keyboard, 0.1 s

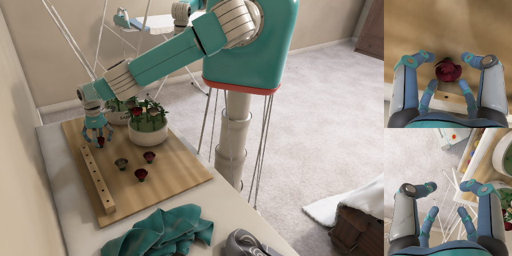R -38 455 1183, 0 100 0, -99 0 -11, 54, tips 0 -33 123, 34 0 123, 0 34 123, -33 0 123. L -353 672 849, 0 100 0, 99 0 11, 60, tips 0 37 123, 36 0 123, 0 -37 123, -37 0 123. Base. Camera 723, 2 58 82, 100 -4 0

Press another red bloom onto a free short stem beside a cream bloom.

R> x1 L> x6 thumb 0 -5 0 index -4 0 0 middle 0 5 0 ring 5 0 0
